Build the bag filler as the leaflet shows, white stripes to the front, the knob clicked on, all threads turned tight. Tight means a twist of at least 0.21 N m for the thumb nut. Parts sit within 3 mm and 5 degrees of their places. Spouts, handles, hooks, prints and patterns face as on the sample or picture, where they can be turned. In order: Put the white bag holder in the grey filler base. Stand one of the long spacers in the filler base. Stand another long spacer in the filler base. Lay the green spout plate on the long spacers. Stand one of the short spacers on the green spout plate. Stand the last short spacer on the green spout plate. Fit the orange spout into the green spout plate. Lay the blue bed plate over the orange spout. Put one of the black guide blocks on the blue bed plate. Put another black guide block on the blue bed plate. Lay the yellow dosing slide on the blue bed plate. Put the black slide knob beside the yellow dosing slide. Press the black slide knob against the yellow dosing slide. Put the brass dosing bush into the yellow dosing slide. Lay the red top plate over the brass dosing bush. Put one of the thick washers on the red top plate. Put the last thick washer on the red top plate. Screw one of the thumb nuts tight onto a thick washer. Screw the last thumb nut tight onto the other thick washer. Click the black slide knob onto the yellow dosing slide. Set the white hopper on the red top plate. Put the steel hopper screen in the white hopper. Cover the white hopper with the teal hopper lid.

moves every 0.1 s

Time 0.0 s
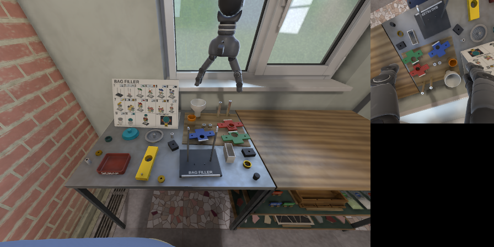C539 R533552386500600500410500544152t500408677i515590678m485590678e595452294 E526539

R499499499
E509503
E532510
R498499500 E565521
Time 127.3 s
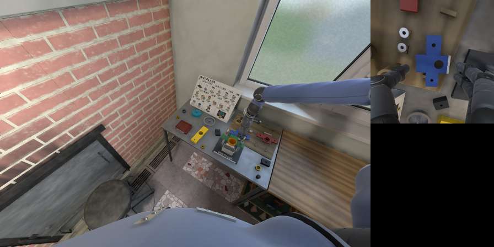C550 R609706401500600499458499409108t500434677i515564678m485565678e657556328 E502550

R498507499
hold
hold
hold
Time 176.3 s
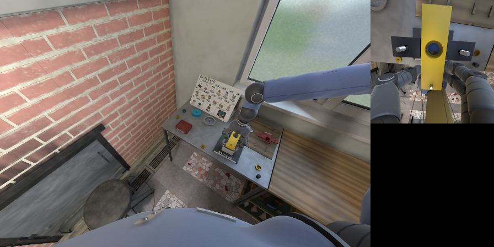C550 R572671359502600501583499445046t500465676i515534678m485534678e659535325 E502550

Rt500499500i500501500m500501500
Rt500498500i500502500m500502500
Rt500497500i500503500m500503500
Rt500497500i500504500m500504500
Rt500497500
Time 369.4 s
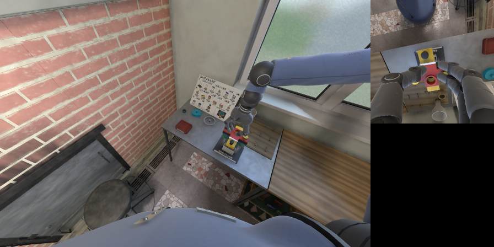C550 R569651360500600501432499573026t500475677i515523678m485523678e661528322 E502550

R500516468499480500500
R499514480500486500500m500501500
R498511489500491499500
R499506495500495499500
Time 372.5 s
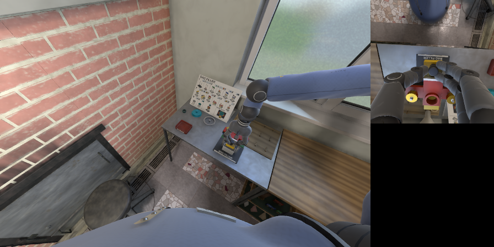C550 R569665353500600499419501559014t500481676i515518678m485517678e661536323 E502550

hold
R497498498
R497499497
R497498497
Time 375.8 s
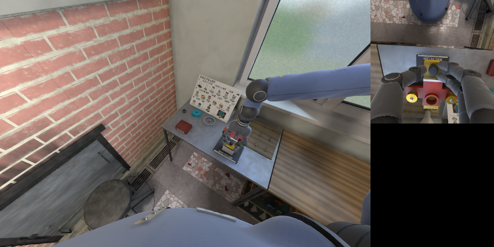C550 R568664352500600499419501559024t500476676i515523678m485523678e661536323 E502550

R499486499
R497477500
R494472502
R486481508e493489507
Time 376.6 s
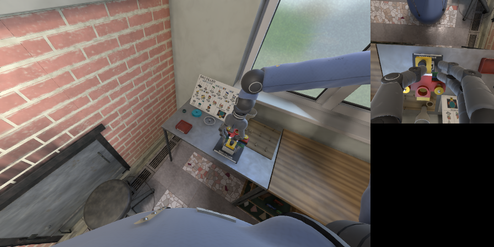C550 R562657357500600499419501559024t500476676i515523678m485523678e656531328 E502550

hold
R500498498501500500500
hold
hold
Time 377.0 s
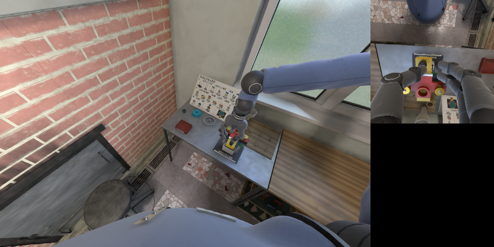C550 R562657357500600500419500559024t500476676i515523678m485523678e656531328 E502550

hold
hold
R499502499
R498504498
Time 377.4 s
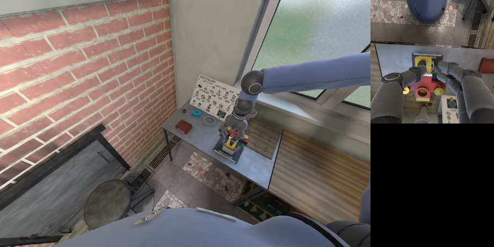C550 R562658357500600500419500559024t500476676i515523678m485523678e656532328 E502550

R498505498
R499504499
R499505499
R499507499
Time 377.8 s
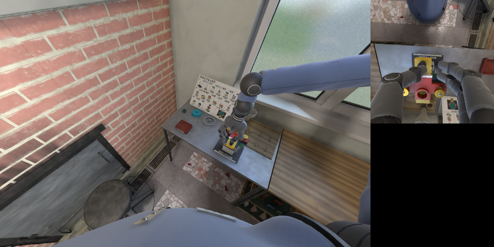C550 R562659357500600500419500559023t500478675i515523678m485523678e656533329 E502550

R499508499
R499509499t500496502
R499511499t500495503
R499513499t500494504
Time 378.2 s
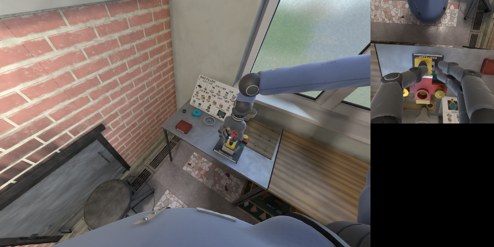C550 R562660358501600499419501559021t500479674i515523678m485523678e655533330 E502550

hold
Rt500492505
hold
Rt500491506
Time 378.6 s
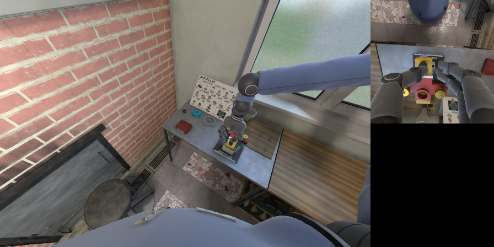C550 R562660358502600499419503559021t500479674i515523678m485523678e654533331 E502550

Rt500490506
R499509499t500490506
R499504499t500490505
R499500499t500490504
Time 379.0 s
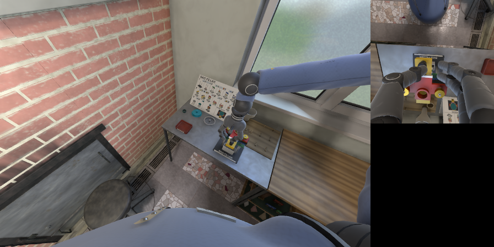C550 R562659358502600499419503559024t500476677i515523678m485523678e655533331 E502550

R499496499
R500492498e509496490
R500490497
R498492497t500504498
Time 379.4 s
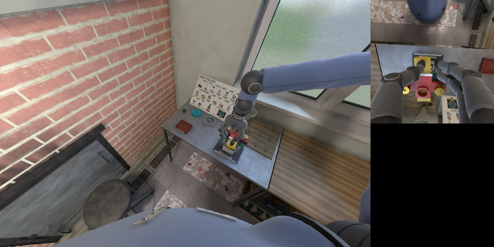C550 R562657357500600500419500559032t500468680i515523678m485523678e656531328 E502550

Rt500507497
R498498500
Rt500504498
hold
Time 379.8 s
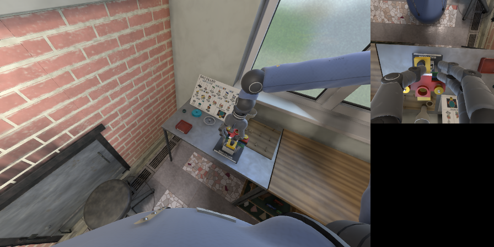C550 R562656357500600500419500559026t500475677i515523678m485523678e656531328 E502550

hold
hold
R499493499t500498500i500502500m500502500
R500488498
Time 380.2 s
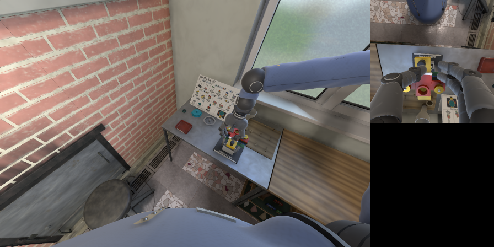C550 R562654357500600500419500559026t500475677i515523678m485523678e656530327 E502550

R504484495
R510486491
R515498488
R516513487
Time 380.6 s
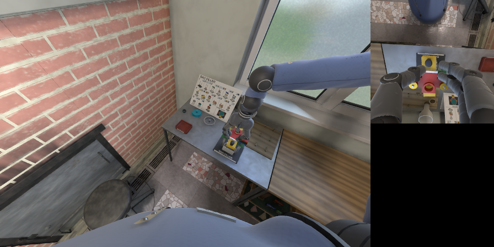C550 R567652354500600500419500559028t500474677i515525678m485525678e661529322 E502550

R511517491e510511490
R505513496
R500507499
hold
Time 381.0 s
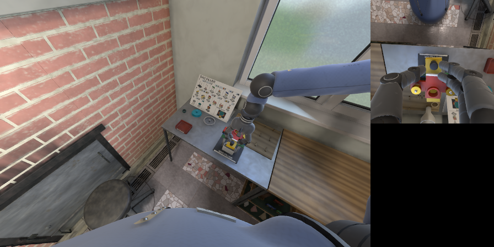C550 R569658352500600500419500559028t500474677i515525678m485525678e663532320 E502550

hold
hold
hold
hold
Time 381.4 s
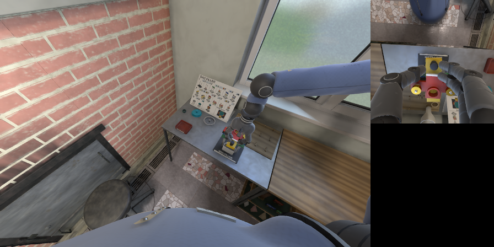C550 R569657352500600500419500559028t500474677i515525678m485525678e663532320 E502550

hold
R498503499
R498507499t500501500i500499500
R499511499t500503499i500498499m500498499
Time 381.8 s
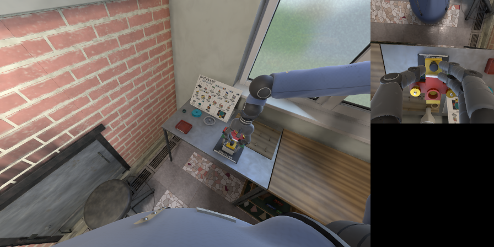C550 R569660352500600500419500559028t500474677i515524678m485525678e663533320 E502550

R499512499t500501500i500499500m500499500
R499511498t500503499i500498499m500498499
R499508499500500500500m500498500
Ri500498500
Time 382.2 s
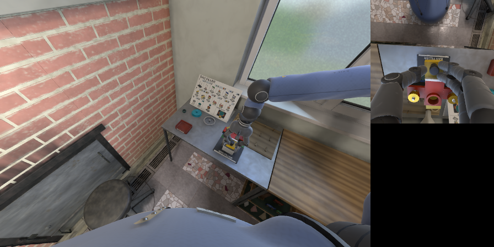C550 R569664352500600500419500559023t500477676i515522677m485522677e662537321 E502550

Ri500499500
R498499498500500500500t500500501i500501500m500501500
Rt500501500i500499500m500499500
R499499499t500503501i500497501m500496501
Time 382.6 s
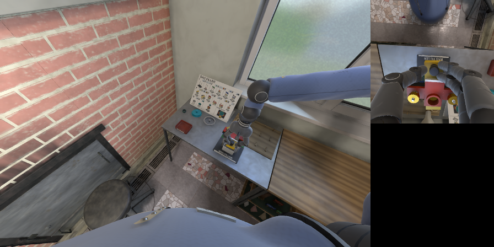C550 R569664352500600500419500559022t500478676i515522677m485522678e662537321 E502550

Rt500504501
Ri500496500m500496500
Rt500505500i500500499m500494500
Rt500506500i500501500m500499500
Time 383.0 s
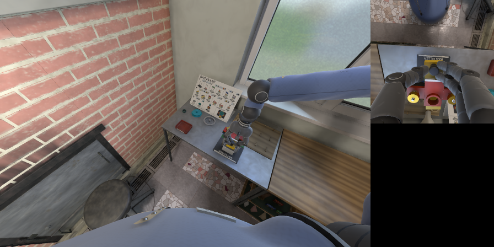C550 R569664352500600500419500559015t500481677i515520678m485518679e662537321 E502550

Rt500501500i500499500m500499500
Rt500503498i500496499m500497498
hold
Rt500504498i500495499m500495498
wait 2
R498498499
R497498499
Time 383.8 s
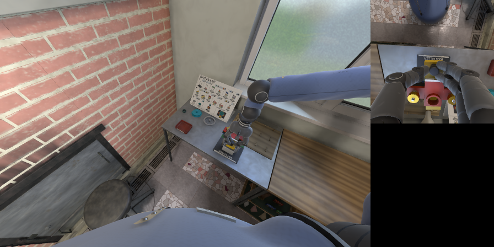C550 R569665352500600500419500559014t500482677i515519678m485518678e662537321 E502550

R497498500
R497498500
R497498500
R497498499
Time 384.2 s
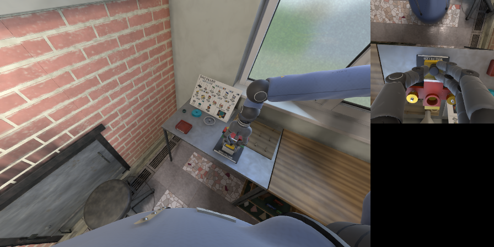C550 R568664352500600500419500559013t500482677i515519678m485517678e661537322 E502550

R497497499
R498496499
R499495499
R499494499
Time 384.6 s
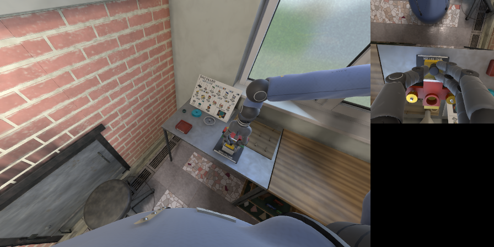C550 R568664352500600499419500559013t500482677i515519678m485517678e661537322 E502550

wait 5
Rt500502500i500498500m500499500
Rt500499500i500499500m500500501
Rt500498500i500502500m500502500
Rt500497500i500503500m500503500
Rt500496499i500505499m500504499
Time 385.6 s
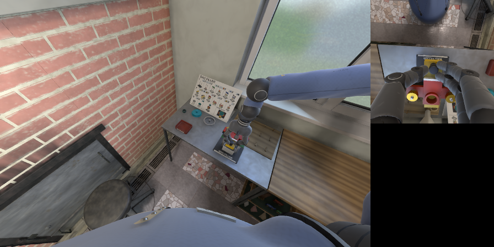C550 R568663352500600500419500559016t500480677i515520679m485518679e661536322 E502550

Rt500496500i500504500m500504500
Ri500502500
Rt500498500
Rm500501500
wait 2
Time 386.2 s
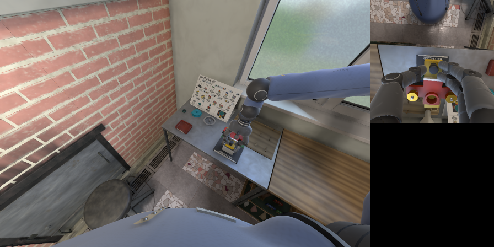C550 R568663352500600500419500559025t500476677i515523678m485523678e661536322 E502550

R498492499t500496500i500503500m500504500e502494497
R498484499t500488500i500512500m500512500
R499473500t500480500i500520500m500520500
R501465501t500475500i500525500m500525500
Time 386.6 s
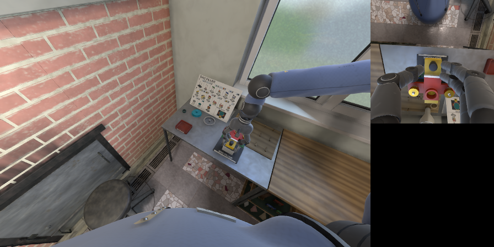C550 R568657352500600500419500559046t500465677i515533679m485533678e662532321 E502550

R507459510500501500500t500473500i500527500m500528500e507479485
R515461521t500478500i500522500m500523500e508477483
R523475532499502500500i500514499e506476485
R527491538m500506499e503485491
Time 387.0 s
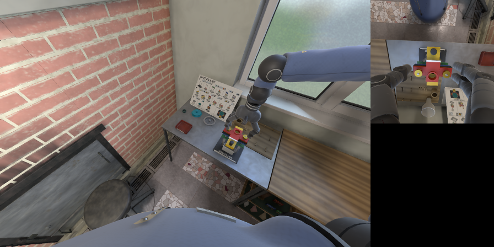C550 R574643361499600499420500560102t500437677i515561679m485561679e664522315 E502550

R529504542500501499500e503498496
R529512541501501499500e502508500
R529516540e500510503
R529518540501501499500
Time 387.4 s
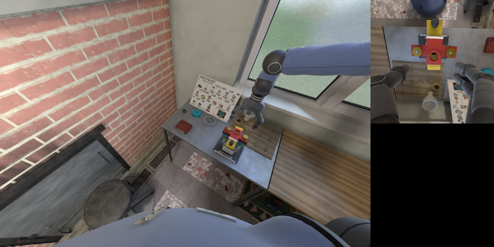C550 R585646376499600499421500561105t500435677i515563678m485563678e664523315 E502550

R529518540e499519507
R528518539
R528519539501501500500
R528519540
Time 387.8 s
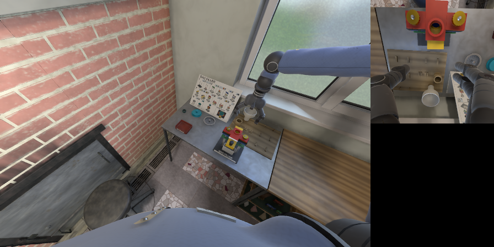C550 R600655396499600498422501562105t500435677i515563678m485563678e663529319 E502550

R528519540502501499500e491512514
R528519540502501499500e488511517
R528518540e486513519
R528518539501501499500e485513519
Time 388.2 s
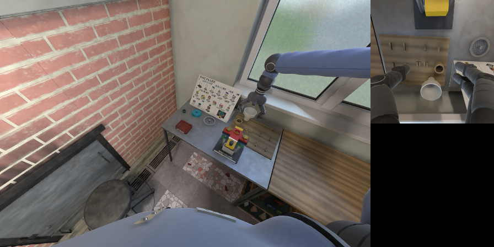C550 R612664413499600499422500563105t500435677i515563678m485563678e658533326 E502550

R528519539e482516522
R528520539502501499500e480517523
R527520539
R526520537501501499500
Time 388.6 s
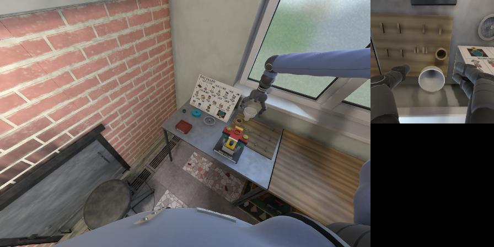C550 R625672430499600499423500564105t500435677i515563678m485563678e650538334 E502550

R523519533501501499500
R519518527
R512515517
R505511508
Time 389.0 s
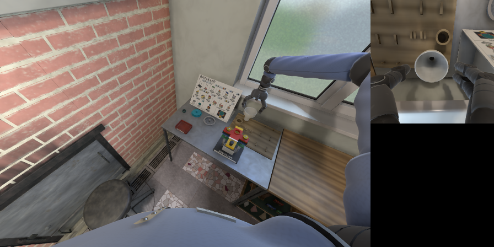C550 R634680442499600499424500565105t500435677i515563678m485563678e641546342 E502550

R501506502
hold
hold
R498499498
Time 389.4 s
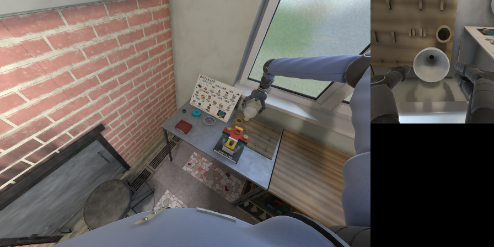C550 R635682443500600500424500565105t500435677i515563678m485563678e641547343 E502550

hold
hold
hold
R499503498500501500500
R500509498t500502500i500499500m500499500
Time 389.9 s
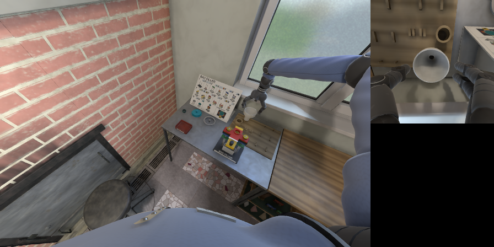C550 R635683443500600500424500565105t500435677i515563678m485563678e641548343 E502550

R500514498
R499514499t500501500
R499512499
R499509499
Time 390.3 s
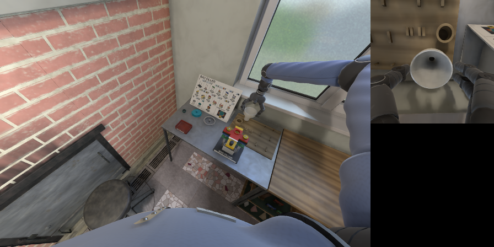C550 R635689443500600500424500565103t500437677i515563678m485562678e639552344 E502550

R499505498
hold
hold
Rt500503500i500495500m500495500
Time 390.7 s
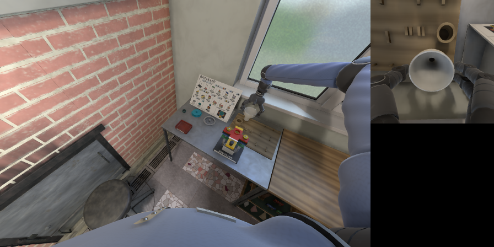C550 R635691442500600500424500565103t500437677i515562678m485562678e639553344 E502550

Rt500504500
Ri500495500m500495500
Rt500503500i500495500m500495500
Rt500499500i500495500m500495500
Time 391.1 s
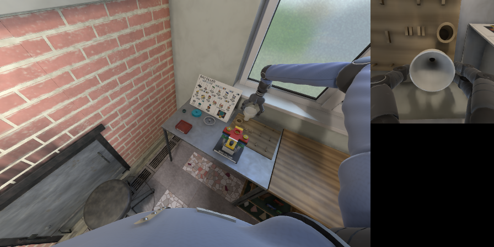C550 R635691442500600500424500565095t500440677i515557678m485557678e639553344 E502550

Rt500497500i500499500m500495500
Rt500504500i500497500m500497500
Rt500513500i500493500m500494500
Rt500518499i500488500m500491500
Rm500490500
Rt500517499i500486499m500487499
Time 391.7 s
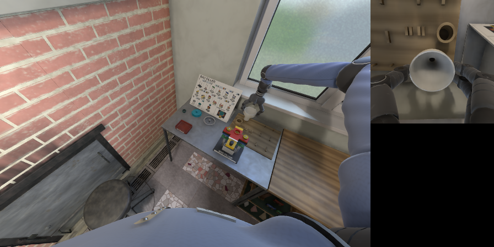C550 R635691442500600500424500565091t500441677i515555678m485555678e639553344 E502550

Ri500485499
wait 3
R500497499
hold
R499497498
hold
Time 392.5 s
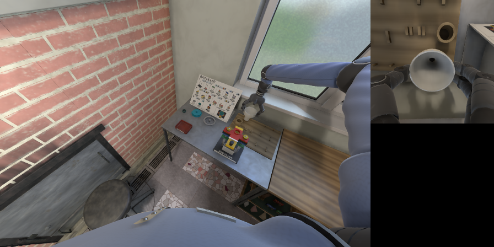C550 R635691442500600500424500565091t500441677i515555678m485555678e640553344 E502550

hold
hold
R499491499
R499484498
R497477493
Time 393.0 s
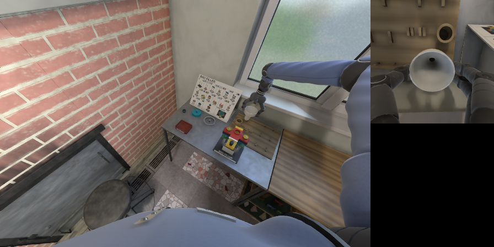C550 R635687442500600500424500565091t500441677i515555678m485555678e641551343 E502550

R494475486
R491470475
R489468465
R487466458e527480473
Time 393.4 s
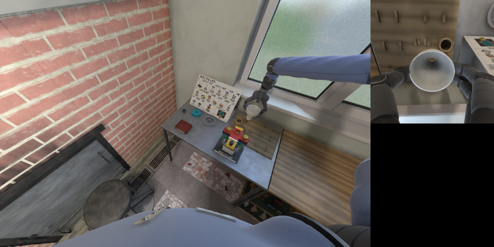C550 R632677433500600501424500565091t500441677i515555678m485555678e650543334 E502550

R487467454e526482472
R486467453e526483469
R485468453e523486471
R482467455e519488474
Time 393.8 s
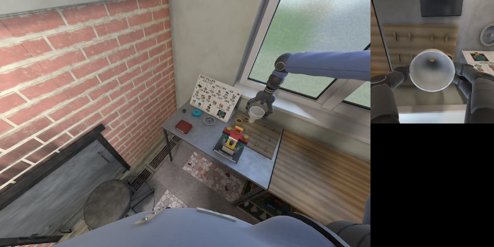C550 R626663414500600501424500565091t500441677i515555678m485555678e662535320 E502550

R479466456e517488475
R475467458e514491478
R471466461499501501500e510489482
R467467464
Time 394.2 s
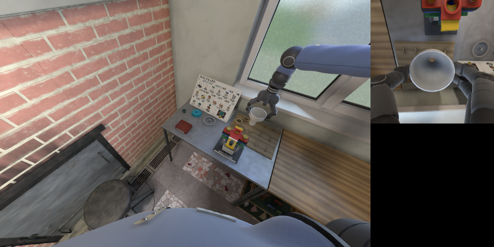C550 R614648395500600501425499566091t500441677i515555678m485555678e669529309 E502550

R464467467
R461467470
R458468472e495485503
R456470474e489473507
